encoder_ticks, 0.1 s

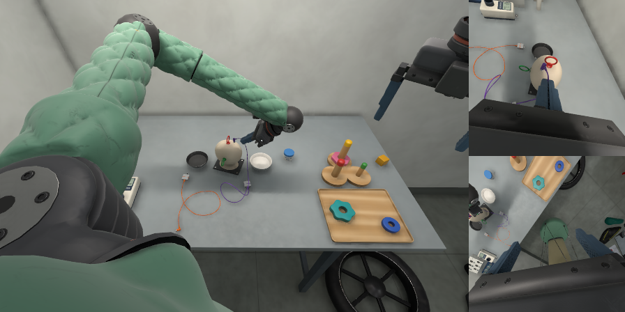R joints 102 30 -79 124 108 -98 96, 543 12 537, 0 0 -100, 0 -100 0, 110. L joints 93 53 -122 108 73 -109 -10, 647 452 172, -28 69 -67, 93 38 0, 1. Torso joints 814. Camera 126 55 773, 52 45 -73, 65 -76 0
3208,2393,1147,3457,3273,933,3137,110,3104,2646,664,3276,2877,812,1936,1,814

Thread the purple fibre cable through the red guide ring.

3208,2393,1147,3457,3273,933,3137,110,3104,2647,662,3279,2868,815,1928,0,814
